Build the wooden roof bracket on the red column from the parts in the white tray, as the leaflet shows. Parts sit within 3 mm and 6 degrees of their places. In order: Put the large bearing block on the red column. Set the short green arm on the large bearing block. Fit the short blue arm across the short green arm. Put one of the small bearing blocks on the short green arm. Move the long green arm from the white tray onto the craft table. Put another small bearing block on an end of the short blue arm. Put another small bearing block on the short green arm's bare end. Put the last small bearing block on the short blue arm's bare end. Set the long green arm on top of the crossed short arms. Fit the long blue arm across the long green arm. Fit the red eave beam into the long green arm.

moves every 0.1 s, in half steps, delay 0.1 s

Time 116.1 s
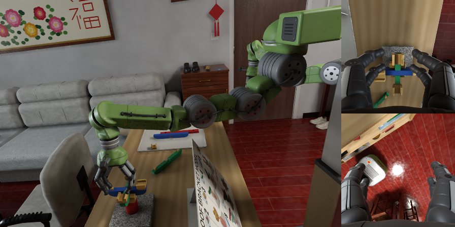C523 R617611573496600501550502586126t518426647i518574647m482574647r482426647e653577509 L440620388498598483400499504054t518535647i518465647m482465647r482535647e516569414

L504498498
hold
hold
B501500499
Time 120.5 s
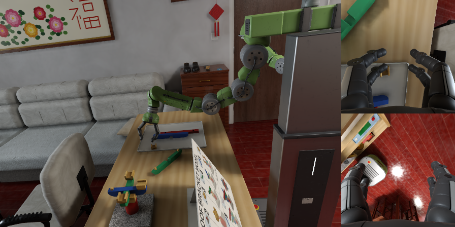C523 R642611636496600501564502577126t518426647i518574647m482574647r482426647e667577567 L450645511473592471404472501047t518531647i518469647m482469647r482531646e542603510

L521550544494490459500
L513534525496494469500
L509520512498496480500
L506508502499498492500
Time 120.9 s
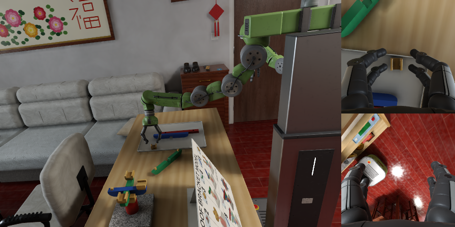C523 R642611636496600501564502577126t518426647i518574647m482574647r482426647e667577567 L454656519499594466400498496047t518531647i518469647m482469647r482531646e530593518

hold
hold
hold
L501510498
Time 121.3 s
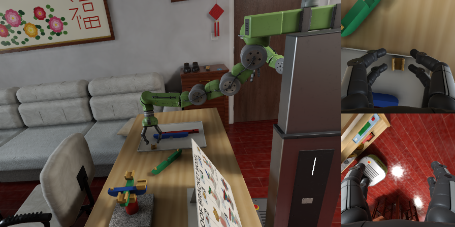C523 R642611636496600501564502577126t518426647i518574647m482574647r482426647e667577567 L455656519502594466400500495047t518531647i518469647m482469647r482531646e528591519

L502522501501502498500
L502530501
L501532498
L502526497
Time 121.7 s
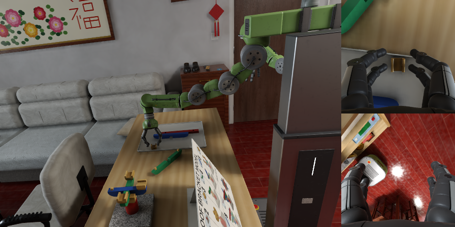C523 R642611636496600501564502577126t518426647i518574647m482574647r482426647e667577567 L455662520502594466400501496047t518531647i518469647m482469647r482531646e527591519

L502516497
hold
hold
hold
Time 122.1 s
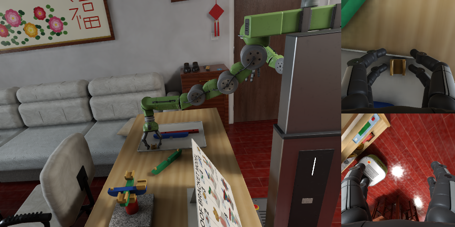C523 R642611636496600501564502577126t518426647i518574647m482574647r482426647e667577567 L454665520502594466400501496047t518531647i518469647m482469647r482531646e526591519

hold
Lt500497500i500503500m500504500r500498501
Lt500495500i500506500m500506500r500495501
Lt500495500m500506500r500495500
Lt500495500i500506500m500506500r500494500
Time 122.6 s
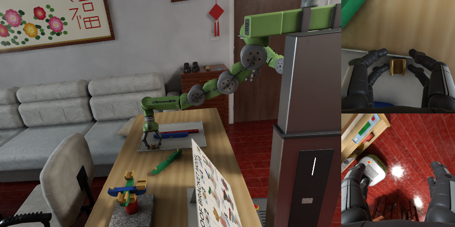C523 R642611636496600501564502577126t518426647i518574647m482574647r482426647e667577567 L454665520502594466400501496038t518527647i518473647m482474647r482528647e526591519

Lt500497499i500504499m500504499r500495499
Lt500493498i500510497m500510497r500490497
L503496500t500499500i500502499m500503499r500497499
L503482500t500496499i500506499m500508498r500492498
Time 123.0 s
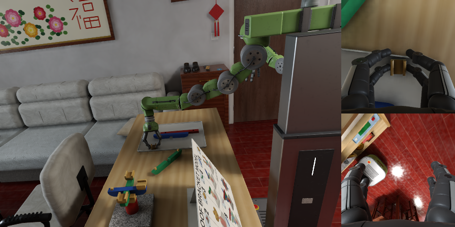C523 R642611636496600501564502577126t518426647i518574647m482574647r482426647e667577567 L454665520502594466400501496025t518521645i518480645m482477646r482524646e526591519

L504464498t500493498i500510497m500514496r500486496
L505434497500500503500m500515496r500485496
L515416494500500503500t500504502i500493502m500500501r500499500
L541418486501500508500r500499500
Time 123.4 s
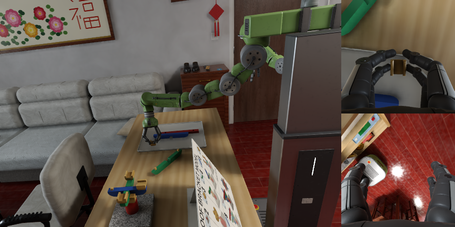C523 R642611636496600501564502577126t518426647i518574647m482574647r482426647e667577567 L455655520501594466400499496011t518515644i518489643m482478647r482523646e528592519

L568438477501500511500r500498500
L581466475500498503500m500501499
L574486477498498493500m500502499r500497500
L552498482499500489500m500502498
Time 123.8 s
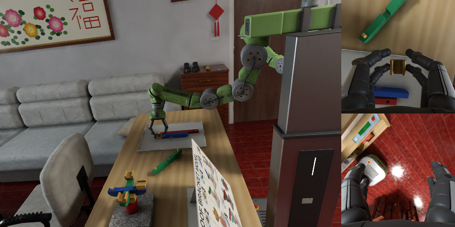C523 R642611636496600501564502577126t518426647i518574647m482574647r482426647e667577567 L468644516496594467400494496028t518522647i518478646m482476647r482524647e542598515

L531502489497500490500m500503499r500497500
L515502494498500493500m500503499
Lr500496499
Lm500504499
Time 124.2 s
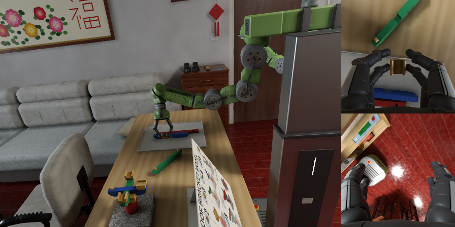C523 R642611636496600501564502577126t518426647i518574647m482574647r482426647e667577567 L473645514501594466400500496029t518522647i518478646m482476647r482524647e546598514

L502496497
hold
Lm500505499r500496499
B499500500
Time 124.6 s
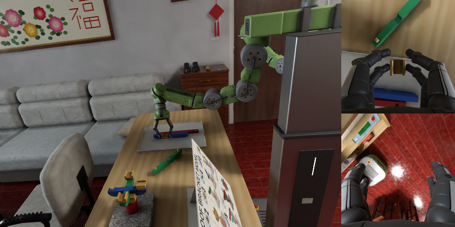C523 R642611636496600501564502577126t518426647i518574647m482574647r482426647e667577567 L474645514501594466400500496029t518522647i518478646m482476647r482523647e546598514

Lr500495498 B491496503
Lm500505499 B478490507
Lm500506499 B463483512
B455480514
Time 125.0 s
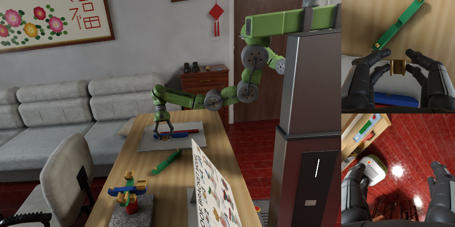C523 R641612632496600500563502578126t518426647i518574647m482574647r482426647e667577563 L475646508502594465400500495029t518522647i518478646m482476647r482523647e547598509

B455480514
B463483511
B477490507
Lm500506499r500494499 B489497505
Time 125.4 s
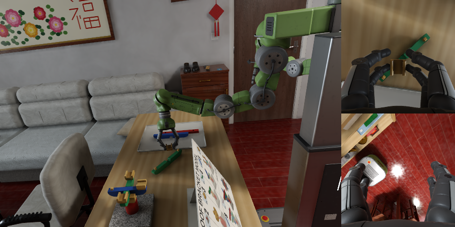C523 R644609608496600502560501580126t518426647i518574647m482574647r482426647e671577543 L482644479503594467400500491029t518522647i518478646m482477647r482523647e553598484

Lm500507498 B487503510
B472506521
Lr500494498 B457508530
B451509533
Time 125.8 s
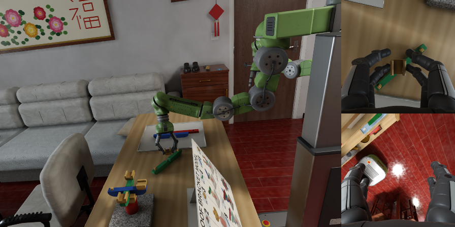C523 R635614607496600499557503582126t518426647i518574647m482574647r482426647e667577539 L478645470504593465401500487029t518522647i518478646m482477647r482523647e551598476

Lr500493498 B454508530
B466505522
Lm500507498 B484502511
hold
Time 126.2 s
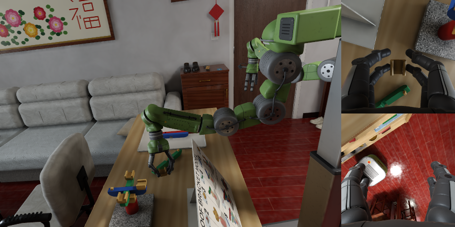C523 R619608581496600502550500587126t518426647i518574647m482574647r482426647e656577521 L474645433507595468402501479029t518522647i518478646m482477647r482523647e546598449

Lr500492498
hold
hold
hold
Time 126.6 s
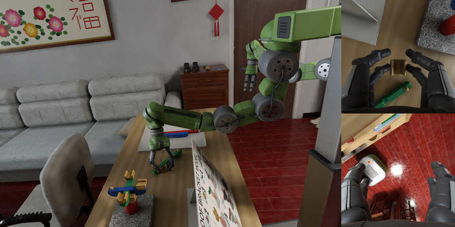C523 R621612588496600500550502587126t518426647i518574647m482574647r482426647e656577521 L475645439507594466402500479029t518522647i518478646m482477647r482523647e546598449

hold
hold
Lm500508498r500491498
hold
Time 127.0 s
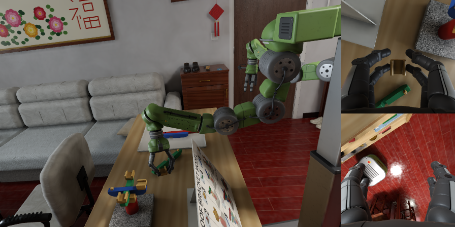C523 R620610584496600501550501587126t518426647i518574647m482574647r482426647e656577521 L475645436507594467402500479029t518522647i518478646m482477647r482523647e546598448

hold
hold
hold
L502480494
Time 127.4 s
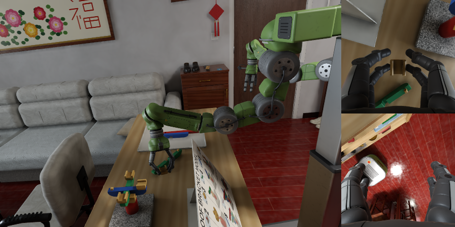C523 R620611585496600500550502587126t518426647i518574647m482574647r482426647e656577521 L475645437507594467402500479029t518522647i518478646m482477647r482523647e546598448

L501458498500502503500
L495422496499508504500r500491497
L489396491499516507500r500490497
L478382483499526512500
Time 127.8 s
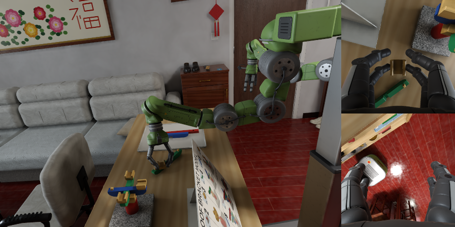C523 R620611585496600501550502587126t518426647i518574647m482574647r482426647e656577521 L473633436503594466401497483029t518522647i518478646m482477647r482523647e546594448

L467386477496538512500
L455398470495548513500m500509497
L447414466492556514500
L443428463489562514500
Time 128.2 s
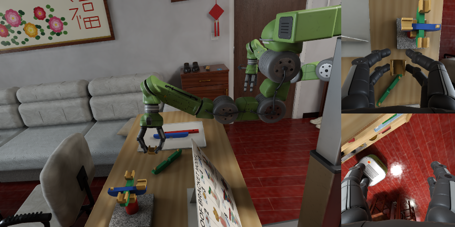C523 R620611585496600501550502587126t518426647i518574647m482574647r482426647e656577521 L465611431485593466401489513029t518522647i518478646m482477647r482523647e545585447

L441440462487564510500
L438452462487566507500
L435458459486568505500
L435470459486568499500m500510498
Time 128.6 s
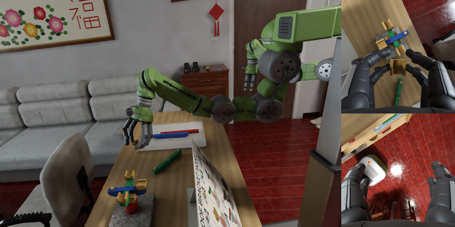C523 R620611585496600501550502587126t518426647i518574647m482574647r482426647e656577521 L451599424464588470419486557029t518522647i518478646m482477647r482523647e542582443

L434478458487568495500
L434490458489568491500r500490497
L434504458490568490500m500510497
L435528459494568485500
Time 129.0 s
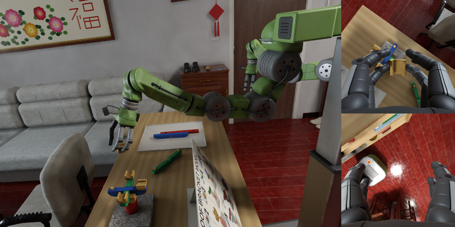C523 R620611585496600501550502587126t518426647i518574647m482574647r482426647e656577521 L437596416457588482455497589029t518522647i518478646m482477647r482523647e534576436

L440554460498564483500
L452584467501552486500
L466606476501538488500r500489497
L480606487501522493500m500510497
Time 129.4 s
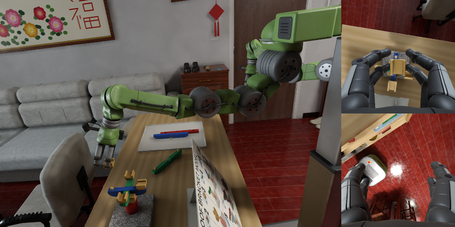C523 R620611585496600501550502587126t518426647i518574647m482574647r482426647e656577521 L425609409463593497496501600029t518522647i518478646m482477647r482523647e523566427

L492592494501510496500
L501566498501504498500
L506540499
L506520499
